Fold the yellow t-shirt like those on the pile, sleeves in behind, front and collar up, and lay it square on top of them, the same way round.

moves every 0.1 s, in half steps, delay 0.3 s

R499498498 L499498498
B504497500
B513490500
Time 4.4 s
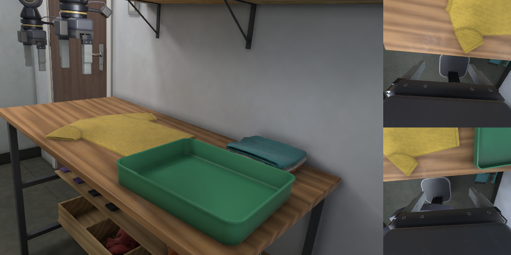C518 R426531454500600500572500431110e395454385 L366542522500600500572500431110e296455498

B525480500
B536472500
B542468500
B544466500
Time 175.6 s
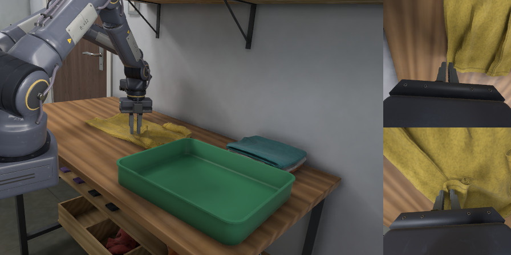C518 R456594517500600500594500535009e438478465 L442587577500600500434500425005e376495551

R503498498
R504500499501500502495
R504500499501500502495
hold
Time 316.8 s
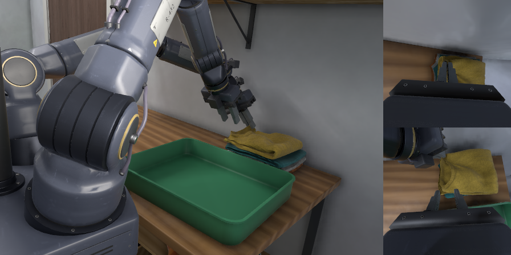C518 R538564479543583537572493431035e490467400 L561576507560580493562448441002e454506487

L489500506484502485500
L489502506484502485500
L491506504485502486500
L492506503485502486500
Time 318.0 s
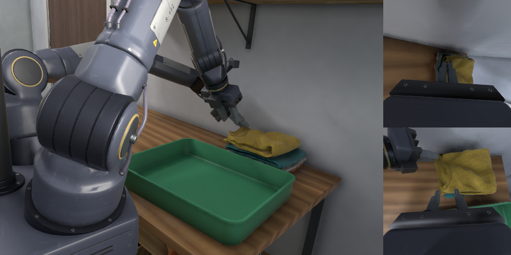C518 R538564479543583537572493431035e490467400 L557578510575560474546423456002e442519500

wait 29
L499498498500500500510
L500498497498500501513
L501496494
L502492493500500500516
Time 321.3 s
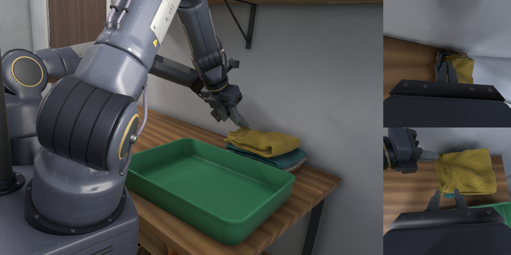C518 R538564479543583537572493431035e490467400 L557578510575561474546423456002e442519500

L504490495
hold
L497496500
L494498502
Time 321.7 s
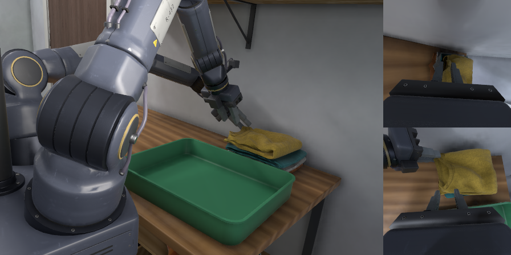C518 R538564479543583537572493431035e490467400 L558577509575561474547423456018e443518499

L491498504
L488500507501500502500
L486500508502500503500
L486498508505500504500
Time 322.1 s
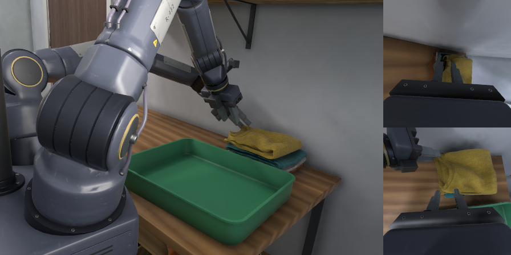C518 R538564479543583537572493431035e490467400 L557577510575561474547423456018e442518499

L487498510505500504500
L487498510504500505503
L486498508505500506500
L486494505506500505506
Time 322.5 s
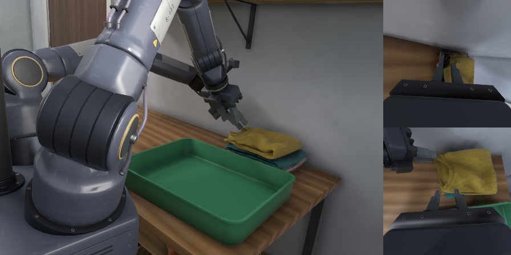C518 R538564479543583537572493431035e490467400 L554577512573563475549426454018e441516500

L485488504506500505500
L484484502505500506506
L484476499505500506500
L485472496505500506504
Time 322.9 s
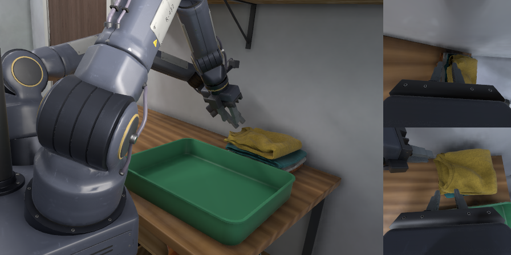C518 R538564479543583537572493431035e490467400 L551576514571567478552429451024e440513499

L485476496505502506500
L488482497505502506506
L486486495505502506500
L484484492504502509507
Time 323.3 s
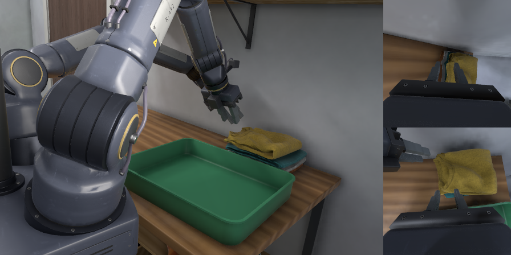C518 R538564479543583537572493431035e490467400 L548571514567571480555434449033e439506498

L480480493506502511500
L477478492507502512508
L477476492507502512500
L477476492508504514508
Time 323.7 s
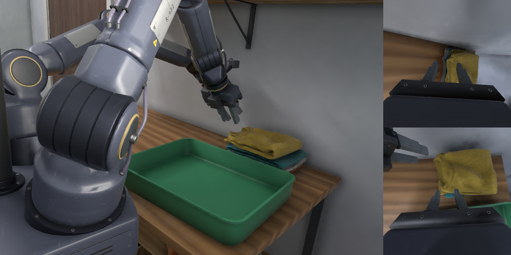C518 R538564479543583537572493431035e490467400 L545568513562576482558439446046e438501496

L474476492506504515500
L474474492506502515508
L475476494508502514500
L477476492507504512506
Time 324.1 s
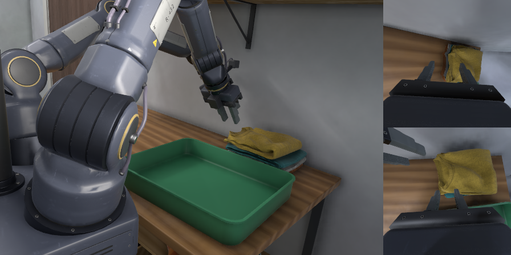C518 R538564479543583537572493431035e490467400 L540563512554583484562448441063e438494492

L480480493504502512500
L481480494506502511503
L484484495504502509500
L488486494503502508500
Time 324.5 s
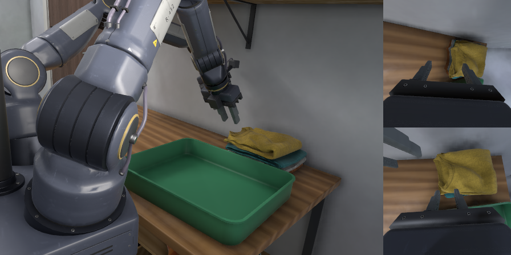C518 R538564479543583537572493431035e490467400 L535559511546588487566457438077e437489489

L492492496
hold
hold
hold
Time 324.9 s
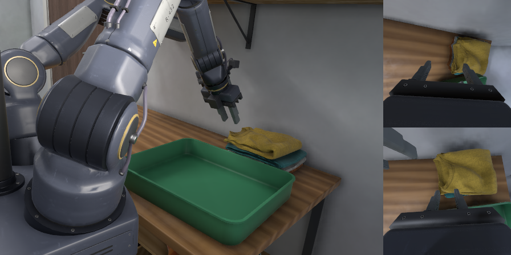C518 R538564479543583537572493431035e490467400 L532556510541591489567462436080e437486487

R501496492501500502505
R503494488500500503515
R505492484498502504500
R506490481498502504526
R506488478498500504500
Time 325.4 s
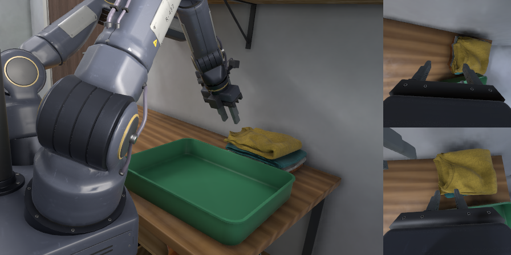C518 R538564478542583537572493431035e491466399 L532556511541591489567462436080e437486487

R508486477498500504514
R509486476498500504500
R509486476498500504512
R509486476496500505500
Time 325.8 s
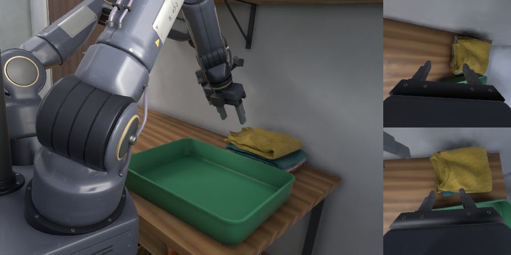C518 R539562475540585535572494431068e494465394 L532556511541591489567462436080e437486487

R509486476496500505509
R508488477498500504500
R507488480498500504506
R505490484498500504500
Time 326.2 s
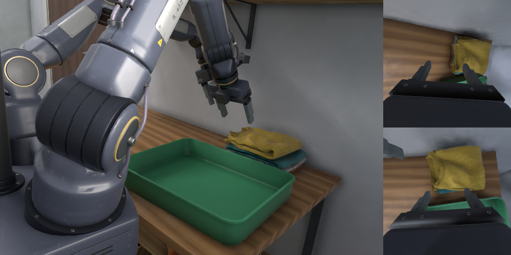C518 R541559470537587533572495431092e497463389 L532556511541591489567462436080e437486487

R505492486
hold
R499498496
hold
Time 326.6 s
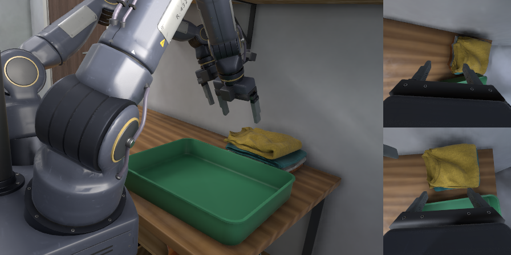C518 R543557466535588532572497431100e499462385 L532556511541591489567462436080e437486487

hold
R495498494 L492500496503500500503
R492496486500500503500 L482504493503500500506
R487494480 L474504489e476490505
R486494475498500504503 L470504487502498499510
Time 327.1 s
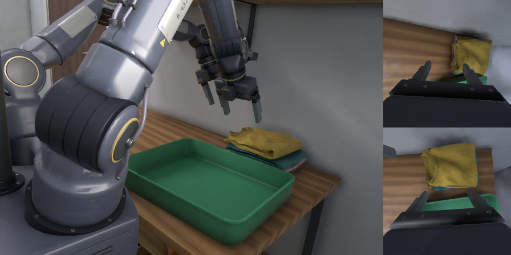C518 R543557465534588532572497431100e499462385 L532556511541591489567462436080e437486487

R482494473 L466506485503498500500
R483494470497500502504 L465506487503500500505
R481494469497500502500 L462506486504500499500
R480494467498500504500 L458504484504500499504
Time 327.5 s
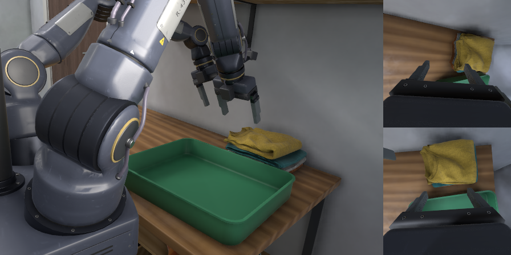C518 R541556461532589531573498431100e499460380 L527558509541591491568463436090e431482487

R479492466498500504500 L456502481503498500500
R478492464496500505500 L454502482504498502503
R478492464496500505500 L454500482
R479494463496502505504 L453500481501500502503
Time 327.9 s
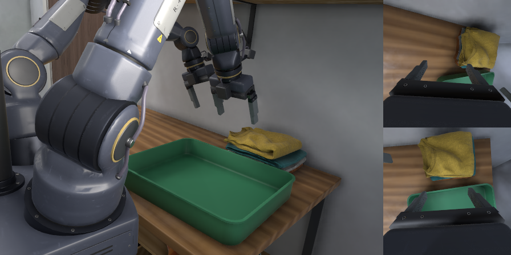C518 R537555455530591530573498431104e497457375 L518559506541591494568465435099e424476485

R479492466498500504500 L456498481501500502500
R480494467498500504500 L457498483
R481494469498500504500 L457496483501500502500
R483494470497500502500 L460496483502502503504
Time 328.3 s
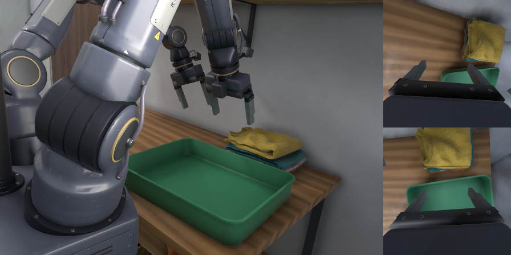C518 R532553447527592527572499431105e496455368 L509560502540591496569467435105e417471482

R484494472497500502500 L465496484
R486494475498500504500 L469498486501500502500
R487496480 L473498488
R490496483 L477496490
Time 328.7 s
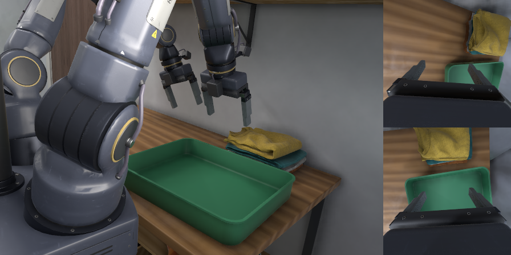C518 R529552441525593526573499431108e494454363 L500559499539592497569469434109e411467479

L485496494
R496498495
hold
hold
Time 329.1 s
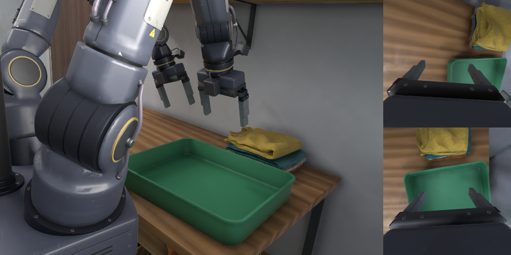C518 R526551437524594525573500431108e494453359 L495559496539592497569469435109e407465477

hold
hold
hold
hold
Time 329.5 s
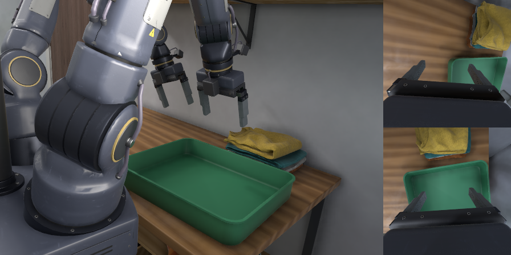C518 R526551437524594525573500431108e494453359 L495559496539592497569469435109e407465477

hold
hold
hold
hold
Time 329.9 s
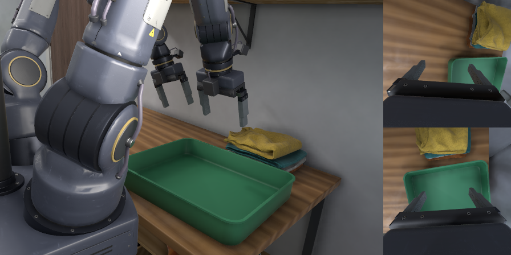C518 R526551437524594525573500431108e494453359 L495559496539592497569469435109e407465477

hold
hold
hold
hold
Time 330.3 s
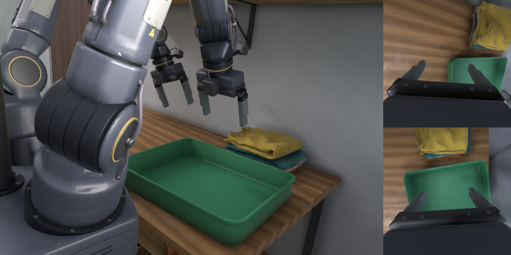C518 R526551437524594525573500431108e494453359 L495559496539592497569469435109e407465477

done
